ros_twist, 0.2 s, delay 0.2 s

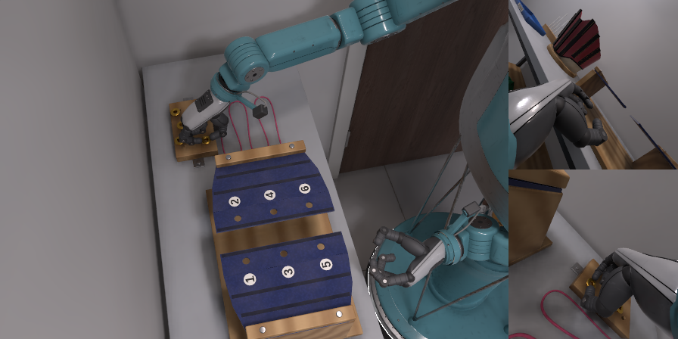R 605 -304 783, 0 0 -100, 100 3 0, 7, tips 18 30 106, 18 61 107, 6 43 72. L 373 37 822, 83 -54 10, -55 -84 0, 15, tips 18 -26 107, 17 -68 107, 6 -43 75. Base. Camera 636 326 1674, -11 -51 -85, -97 25 -3

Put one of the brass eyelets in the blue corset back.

right_twist: {linear: {x: -0.002, y: -0.001, z: 0.105}, angular: {x: 0.00, y: 0.01, z: 0.04}}
right_gripper: {position: 0.003}
right_thumb: {thumb_x: 0.000, thumb_y: 0.000, thumb_z: 0.000}
right_index: {index_x: 0.000, index_y: 0.000, index_z: 0.000}
right_middle: {middle_x: 0.000, middle_y: 0.000, middle_z: -0.008}
left_twist: {linear: {x: 0.000, y: 0.000, z: 0.000}, angular: {x: 0.00, y: 0.00, z: 0.00}}
left_gripper: {position: 0.015}
left_thumb: {thumb_x: 0.000, thumb_y: 0.000, thumb_z: 0.000}
left_index: {index_x: 0.000, index_y: 0.000, index_z: 0.000}
left_middle: {middle_x: 0.000, middle_y: 0.000, middle_z: 0.000}
cmd_vel: {linear: {x: 0.000, y: 0.000}, angular: {z: 0.00}}
